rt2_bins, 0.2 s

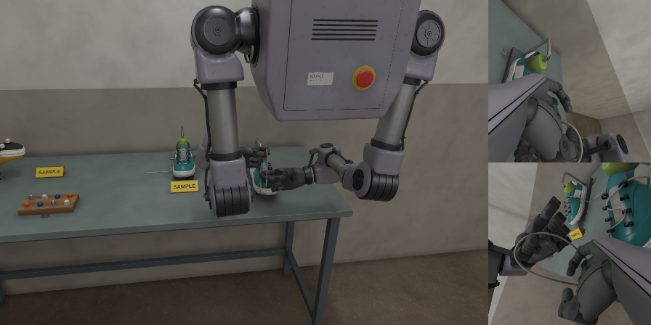R 273 41 936, -49 87 7, 79 48 -38, 9, tips 16 30 109, 22 64 110, 5 44 74, -11 40 66, -27 37 59. L 338 11 1001, -23 -97 0, -91 22 36, 13, tips 15 -27 108, 23 -66 109, 5 -44 74, -11 -40 66, -27 -37 59. Base. Camera -737 297 1496, 89 -16 -43, -17 -99 3

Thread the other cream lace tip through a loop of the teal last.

0 128 129 128 128 128 128 231 128 128 128 128 128 128 128 128 128 128 128 128 128 128 128 128 128 128 128 128 128 222 128 128 128 128 128 128 128 128 128 128 128 128 128 128 128 128 128 128
